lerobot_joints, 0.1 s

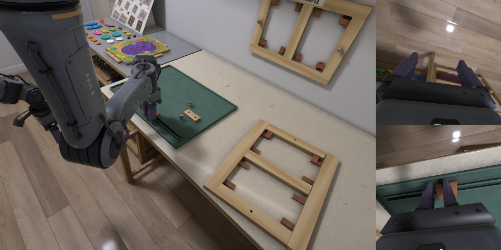R joints -5 3 -30 95 -18 -90 53, 336 -49 832, 0 0 -100, 10 100 0, 24. L joints -47 -7 10 97 -4 -49 -9, 61 269 694, 0 0 -100, 0 100 0, 94. Torso joints 570. Base. Camera -62 -555 1395, 57 44 -69, 66 -75 6
{"right_j1.pos": -4.8, "right_j2.pos": 2.8, "right_j3.pos": -29.9, "right_j4.pos": 95.3, "right_j5.pos": -17.5, "right_j6.pos": -90.0, "right_j7.pos": 53.1, "right_grip.pos": 25, "left_j1.pos": -47.2, "left_j2.pos": -6.9, "left_j3.pos": 10.0, "left_j4.pos": 96.9, "left_j5.pos": -4.1, "left_j6.pos": -49.3, "left_j7.pos": -8.6, "left_grip.pos": 100, "t1.pos": 570.5, "forward.pos": 0.0, "left.pos": 0.0, "turn_left.pos": 0.0}

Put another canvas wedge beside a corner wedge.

{"right_j1.pos": -4.6, "right_j2.pos": 3.1, "right_j3.pos": -30.3, "right_j4.pos": 94.4, "right_j5.pos": -17.3, "right_j6.pos": -88.9, "right_j7.pos": 53.3, "right_grip.pos": 25, "left_j1.pos": -47.2, "left_j2.pos": -6.9, "left_j3.pos": 10.0, "left_j4.pos": 96.9, "left_j5.pos": -4.2, "left_j6.pos": -49.3, "left_j7.pos": -8.6, "left_grip.pos": 100, "t1.pos": 570.5, "forward.pos": 0.2, "left.pos": 0.0, "turn_left.pos": 0.0}
